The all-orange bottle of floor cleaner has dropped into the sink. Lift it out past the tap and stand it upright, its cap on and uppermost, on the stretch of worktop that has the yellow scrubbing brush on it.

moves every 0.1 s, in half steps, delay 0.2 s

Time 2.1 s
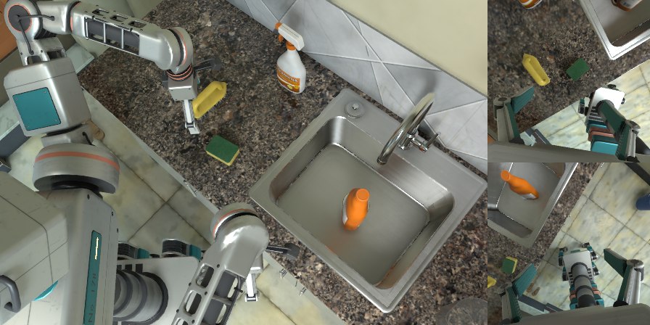C568 R484733285500600500504500400144e444678211 L445751391500600500504500400144e364680415

hold
L500502500501502497500
L503504501499504491497
L506506499499508482500
L512510497497512472500
L516514495494518464500
L519514493494520459496
L522516494495520456500
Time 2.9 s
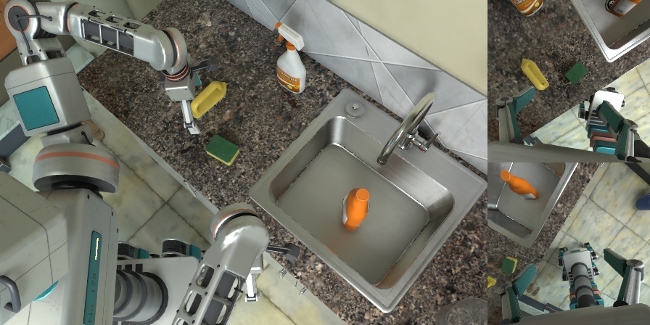C568 R484733285500600500504500400144e444678211 L445752391509600499500499400141e360685419

L523514491496520458500
L526514489496520458500
L525514487497522457495
L526514489496520455500
L526512489496520455494
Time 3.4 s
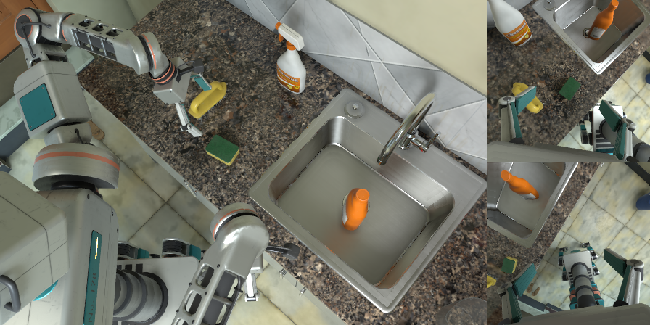C568 R484733285500600500504500400144e444678211 L450755390538592491485497401137e349708429

L539518483496520463500
L560528475497520472493
L586540464496518481500
L604546456497516490494
L616546449497514495500
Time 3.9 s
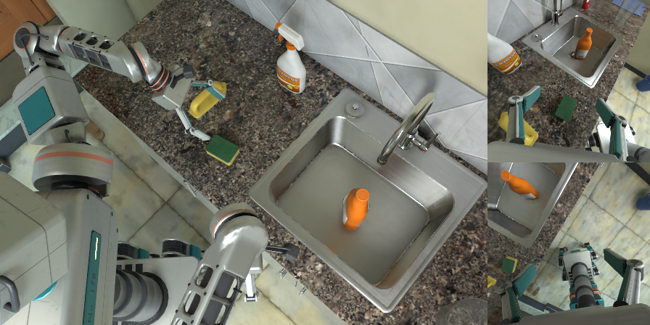C568 R484733285500600500504500400144e444678211 L457758386560577481469500405118e341721431

L621542445498512497494
L626538445498512497500
L626534445499510498496
L625532443499510498500e659590488
L626530442499508498495
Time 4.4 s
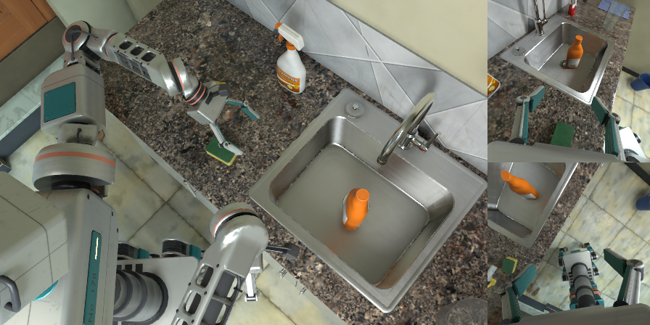C568 R484733285500600500504500400144e444678211 L481768376561574472458500409106e370735438

L626528442501508497500
L626526442501508497496
L626524442501508497500
L626522442498506497496
L626520442498506497500
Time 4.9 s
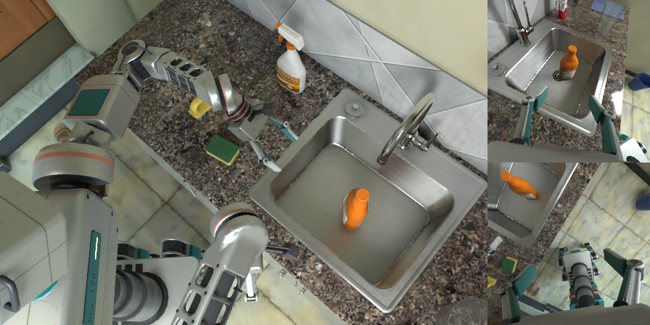C568 R484733285500600500504500400144e444678211 L507774363559573467451500413093e403752432

L626522442499506498497
L620518446499506498500
L608516451499504498500
L585512463499502498500
L559510474
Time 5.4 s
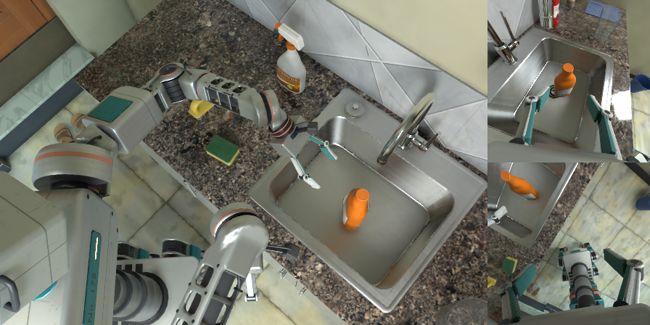C568 R484733285500600500504500400144e444678211 L534778351558573462446500416086e428760416

L534506487
hold
L506500499499500498500
hold
hold
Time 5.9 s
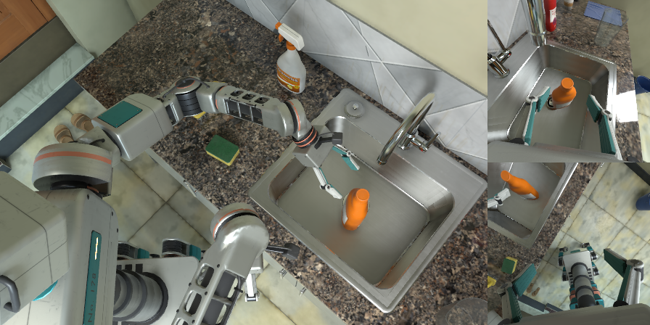C568 R484733285500600500504500400144e444678211 L546780345557572461444500417086e438761406

hold
L509510495500500500496
L519522489500500500487
L538546477
L556562469500498500480
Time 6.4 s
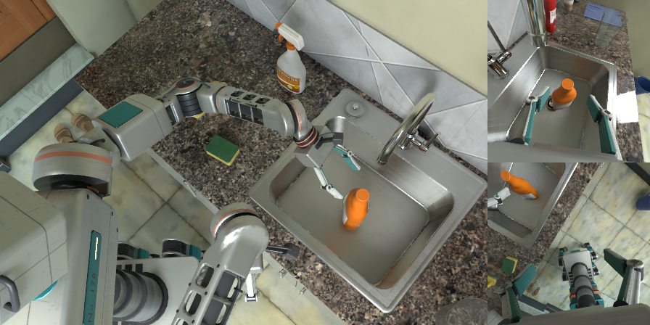C568 R484733285500600500504500400144e444678211 L547780344558572461444500417086e438761406

L561570465
L556564466
L541550475
L527534483
L515518491
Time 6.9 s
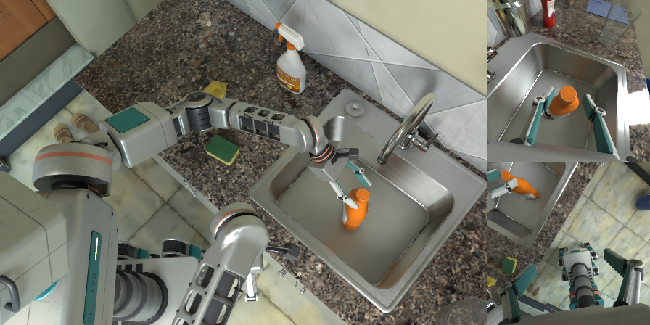C568 R484733285500600500504500400144e444678211 L558793338557572461445499417066e444766396

L507508496502498499497
hold
L500500500500500500460
L500500500500500500460
L501500502500500500460
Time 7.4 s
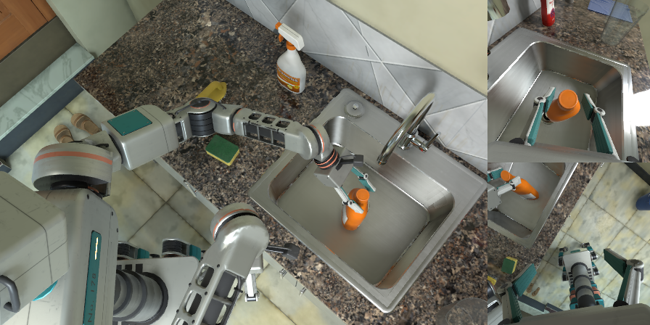C568 R484733285500600500504500400144e444678211 L560796336558572462445500416056e446767392

L500500500500500500490
L500500500500500500490
L500500500500500500490
hold
hold
L499500498
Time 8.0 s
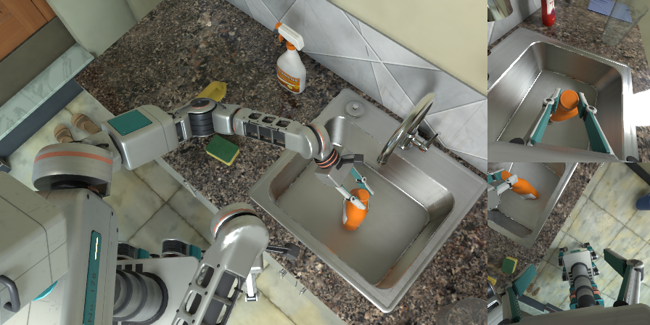C568 R484733285500600500504500400144e444678211 L560796336558572462445499416037e446767392

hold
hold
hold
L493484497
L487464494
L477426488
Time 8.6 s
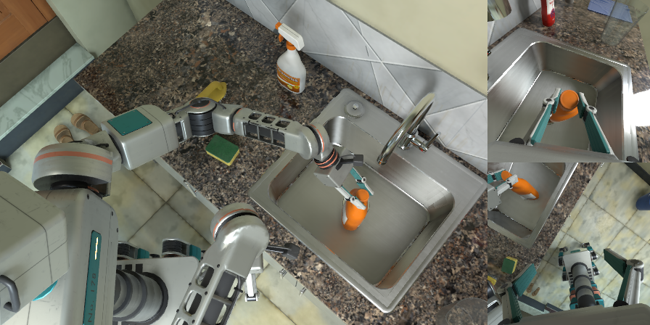C568 R484733285500600500504500400144e444678211 L560796336558572462445500416037e446767392

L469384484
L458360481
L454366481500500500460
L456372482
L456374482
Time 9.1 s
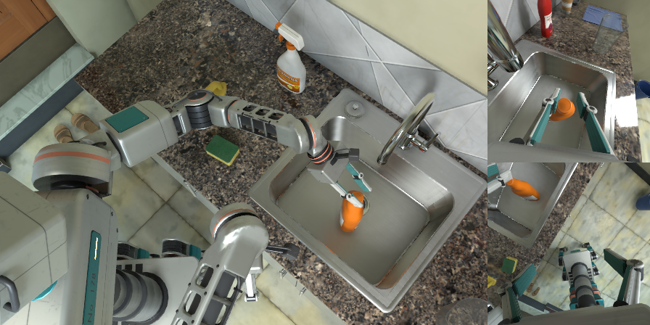C568 R484733285500600500504500400144e444678211 L554777334559571462446500416037e446761395

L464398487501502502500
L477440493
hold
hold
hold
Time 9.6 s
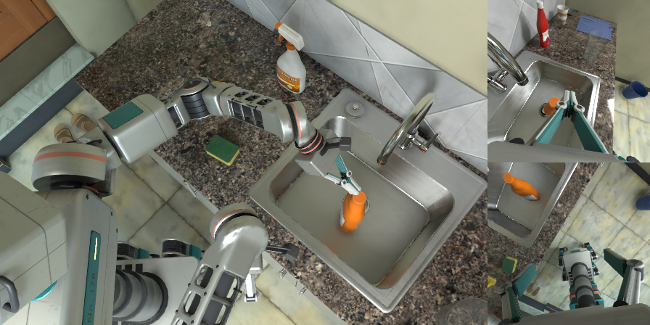C568 R484733285500600500504500400144e444678211 L547756331558572462445500416000e447749398

hold
L500512504500500500540
L502532511500500500540
L505562520501500502540
L506586529501500502540
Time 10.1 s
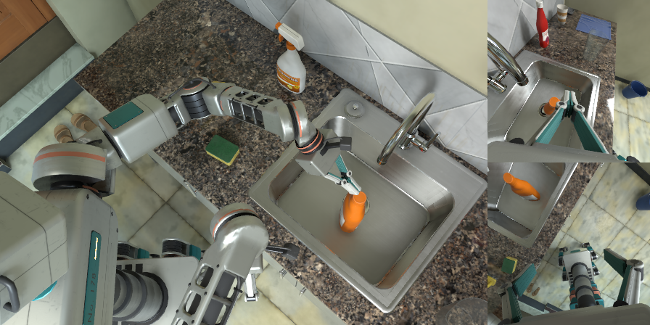C568 R484733285500600500504500400144e444678211 L547757331558572462445500416000e447749397

L509606534501500502540
L512616535501500502537
L520618525501500502500
L532616511501500502491
L540600492
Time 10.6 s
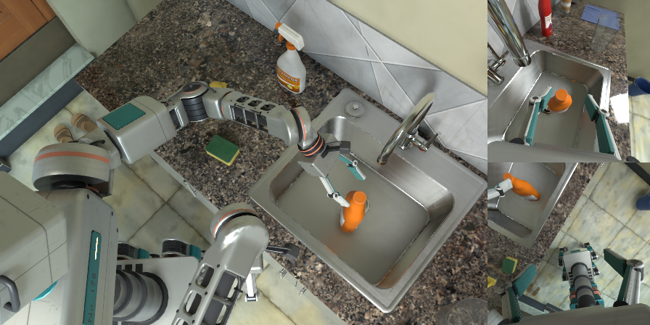C568 R484733285500600500504500400144e444678211 L549777337557573462445500416077e443758400

L544580480500500500487
L536554478
L525536483
L514518492
hold
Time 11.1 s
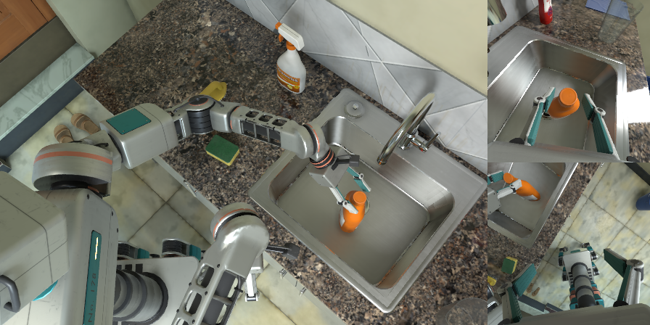C568 R484733285500600500504500400144e444678211 L557795335556573462445499417064e445767394

hold
L500500500500498500460
L500498500500498500460
L500500500500500500460
hold
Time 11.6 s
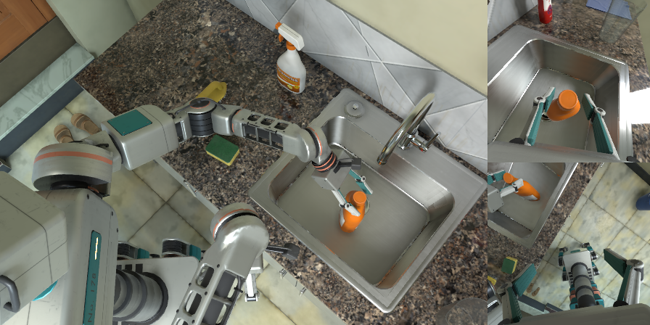C568 R484733285500600500504500400144e444678211 L558796334557573462445500416064e446768392

L500500500500500500460
L500500500500500500490
L500500500502500499490
L500500500502500499490
hold
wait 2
